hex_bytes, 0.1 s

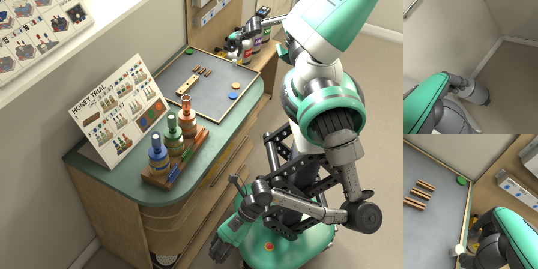R 157 1181 1609, 0 100 0, -69 0 72, 20, tips 15 23 124, 15 71 126, 6 44 74, -10 40 66, -22 39 59. L 72 1114 550, 1 100 -1, 79 0 61, 96, tips 15 12 123, 21 -106 124, 4 -106 125, -12 -107 122, -28 -104 102. Base. Camera 2083, 0 74 67, 100 1 0

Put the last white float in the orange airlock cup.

7E6805850800800800CB4800800800800800800800800800800800800800800800800800800800800800000800800800800800800800800800800800800800800800800800800
